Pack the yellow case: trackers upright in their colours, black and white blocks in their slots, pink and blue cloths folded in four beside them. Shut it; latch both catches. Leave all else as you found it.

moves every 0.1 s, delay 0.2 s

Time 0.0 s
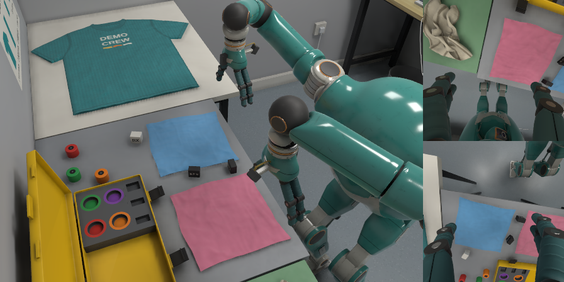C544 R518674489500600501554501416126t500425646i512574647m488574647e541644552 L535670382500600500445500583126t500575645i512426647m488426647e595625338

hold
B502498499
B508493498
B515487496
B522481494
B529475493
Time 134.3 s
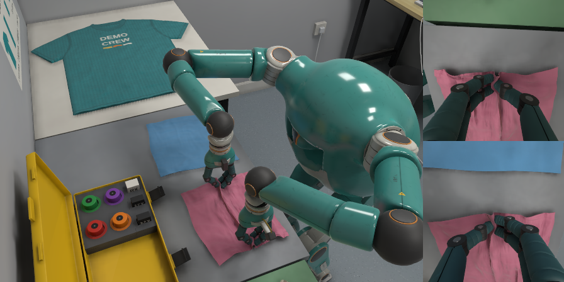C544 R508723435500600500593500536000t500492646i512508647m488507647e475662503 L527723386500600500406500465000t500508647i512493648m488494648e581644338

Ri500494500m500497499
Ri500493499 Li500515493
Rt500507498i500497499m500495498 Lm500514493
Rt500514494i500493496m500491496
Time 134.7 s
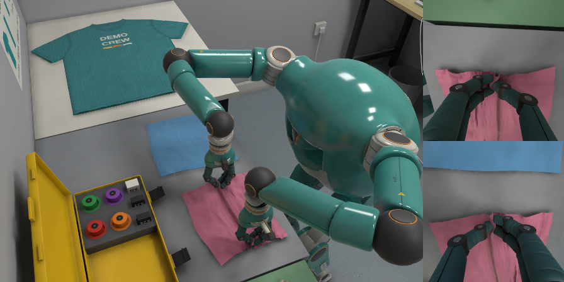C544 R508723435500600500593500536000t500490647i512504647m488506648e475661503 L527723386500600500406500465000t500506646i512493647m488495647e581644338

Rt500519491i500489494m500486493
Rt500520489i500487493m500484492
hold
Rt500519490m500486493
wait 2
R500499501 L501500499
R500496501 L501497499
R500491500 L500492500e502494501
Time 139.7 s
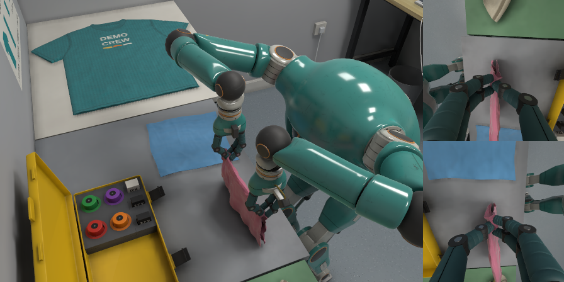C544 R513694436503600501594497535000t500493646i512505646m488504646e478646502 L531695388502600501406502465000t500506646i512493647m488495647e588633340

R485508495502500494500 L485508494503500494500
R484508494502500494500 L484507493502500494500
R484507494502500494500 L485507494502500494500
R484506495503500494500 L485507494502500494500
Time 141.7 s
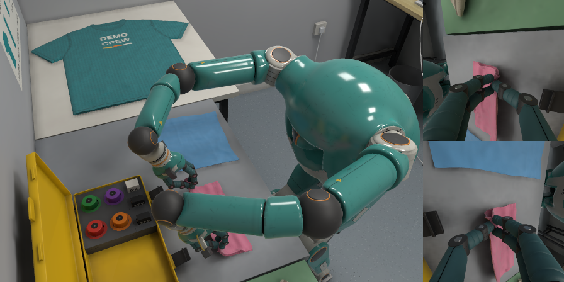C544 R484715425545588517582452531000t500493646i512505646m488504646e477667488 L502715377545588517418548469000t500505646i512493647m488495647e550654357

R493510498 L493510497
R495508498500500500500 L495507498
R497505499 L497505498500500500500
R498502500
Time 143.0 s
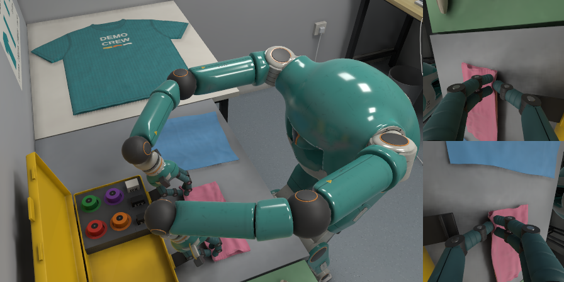C544 R480720424541590516584456532010t500487644i512514646m488514646e478669487 L499720376541590516416544468012t500514645i512486646m488486646e549655358

R498499499498501505500t500491500i500501500 L498499500498500505500
R499500499499500504500t500493501 L499500500498500504500t500501501
R499500499499500502500t500495501
Rt500497501 L500500499500500501500t500498500
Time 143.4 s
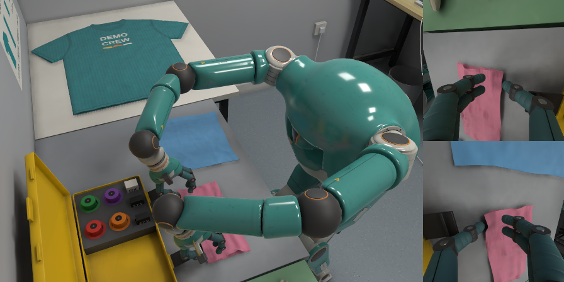C544 R480719424533593513587464533031t500474645i512522646m488522646e477666490 L498720376533593513413536467030t500525645i512478647m488478646e552652356

R499501500t500499501
Rt500500501m500499501
Rt500501501
hold
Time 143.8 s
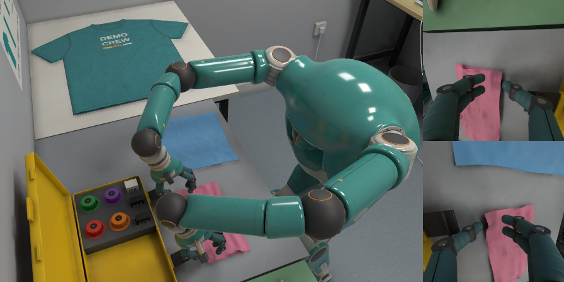C544 R480719423532594512588466533032t500473646i512522646m488522647e477665490 L498720375532594512412534467028t500523645i512478647m488478646e552651355

Rt500501500
R500499500500500501500t500501500 L500499501
R501497500500500502500t500502500 L501497501499500502500
R502493501499500503500 L502493501498500504500
R504489501498500505500t500502499 L504489501498500505500
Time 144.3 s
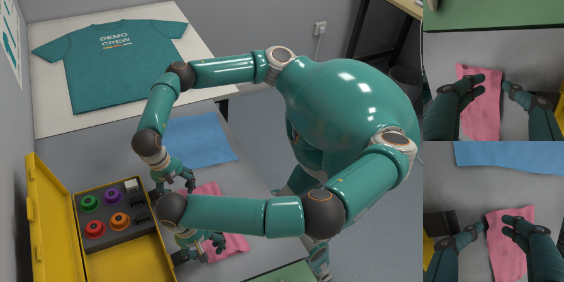C544 R480719424531594512588467533030t500475646i512522646m488522647e477665491 L498719376531594512412533467028t500523645i512478647m488478646e553651355

R505486501497499507500 L505486502497499507500
R505485500496498508500 L506485504497498508500
R504486498496496508500 L508486506497495508500
R503488496496493507500 L510489508496492507500
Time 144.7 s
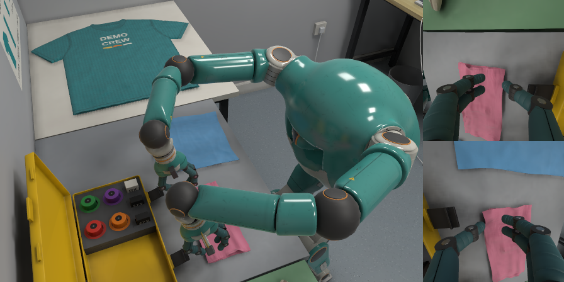C544 R481714424521597508591478536028t500477645i512522646m488522647e476661494 L500713377521597508409522464028t500523645i512478647m488478646e559645351

R502492494497489505500 L511493510496490506500
R501495493497487505500 L512496512497487505500
R500497492497485505500 L513497513497485504500
R500497491497484504500 L514497513497484504500
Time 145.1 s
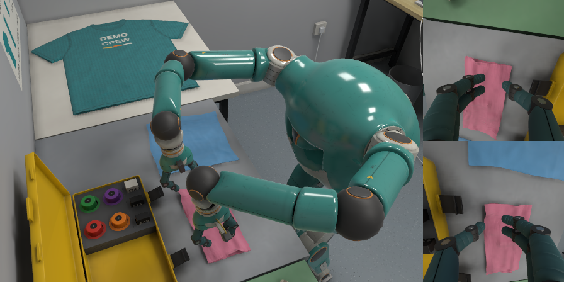C544 R482710422511599505586488550028t500477645i512522646m488522647e477658494 L504710381510599505414511450028t500523645i512478647m488478646e566640348

R499497491497484504500 L513497514497484504500
R499498491497485504500 L513498514498485504500
R501498491497485504500 L512498514498485503500
R502499491498484503500 L510499513498484502500
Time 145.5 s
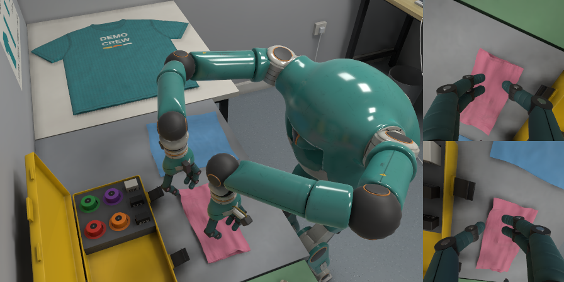C544 R481709418504600502572496569028t500477645i512522646m488522647e477657491 L510709387503600502428503431028t500523645i512478647m488478646e571636346

R502500491499484502500 L508499513498484502500
R502500491499484501500 L506501513499484502500
R503500490499484500500 L504501513500484501500
R504501490499484500500 L503501513501483500500
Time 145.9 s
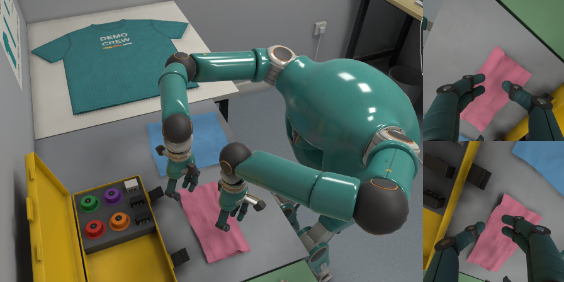C544 R482708414500600500553500585028t500477645i512522646m488522647e478657488 L514708392499600500447499415028t500523645i512478647m488478646e572633347

R505502490500484500500 L503501513501483500500e496493507
R505502490500484499500 L503501513500484500500
R504501491500484499500 L502501513500484501500
R505502491500483500500 L501502512500484501500
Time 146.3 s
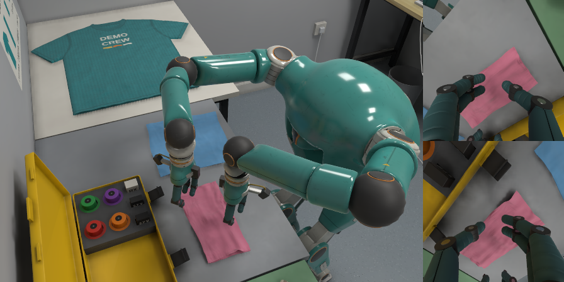C544 R484709409501600500531500595028t500477645i512522646m488522647e479658484 L515709398499600500470500405028t500523645i512478647m488478646e570630350

R505502491500484500500 L500502510500484500500
R506502492500484500500 L499502509501484500500
R506502493500484500500 L498503509501484501500
R506503493500484500500 L498503508500483501500
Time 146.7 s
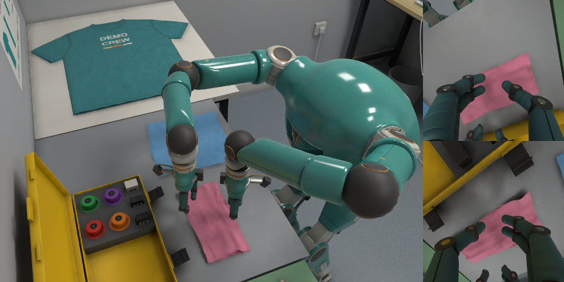C544 R487710405502600500506500600028t500477645i512522646m488522647e481659480 L515710403498600500494500400028t500523645i512478647m488478646e568629353

R506503493500484500500 L498503508500483500500
R506503494500484500500 L497502508500484500500
R506503494500485500500 L497502507500485500500
R505502495500487500500 L497502506500487500500e495494508
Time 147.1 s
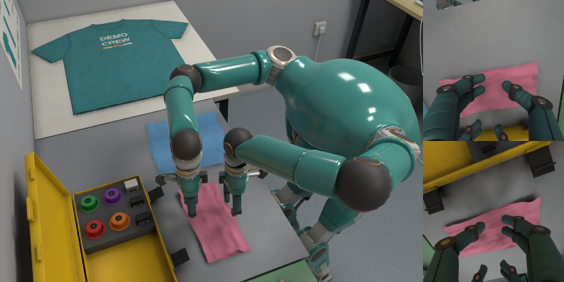C544 R489711402502600501481500598028t500477645i512522646m488522647e482660477 L514711406498600499519500402028t500523645i512478647m488478646e565628356

R504502496500490500500 L498502505500490500500
R503501497500493500500 L499501504500494501500
R501501498500496500500 L500501502500497501500
L500500501500498500500
